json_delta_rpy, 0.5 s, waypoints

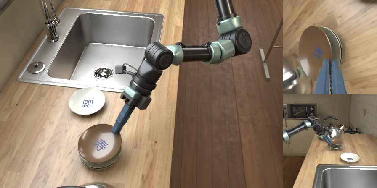R 539 191 63, 63 5 -77, -76 -15 -63, 2. Camera 749 597 704, -40 -54 -74, -80 59 0

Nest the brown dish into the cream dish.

{"arm": {"position": {"x": -0.5, "y": -0.9, "z": -17.3}, "rotation": {"roll": 0.0, "pitch": -0.1, "yaw": 0.0}, "grip": 0.25}}
